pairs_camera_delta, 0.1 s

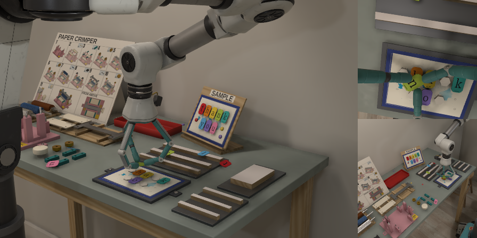R -98 135 1253, -2 94 33, 51 30 -81, 20, tips 0 -16 167, 13 8 166, -15 9 167. Base. Camera 510, 0 -96 -29

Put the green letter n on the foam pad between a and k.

position x=+24 y=+7 z=-15 rotation rx=-0.1 ry=-30.6 rz=-9.3 grip=-15 thumb thumb_x=+0 thumb_y=+3 thumb_z=-2 index index_x=-1 index_y=+0 index_z=-1 middle middle_x=+3 middle_y=-4 middle_z=-2 | base forward=+0 left=+0 turn_left=+0.0
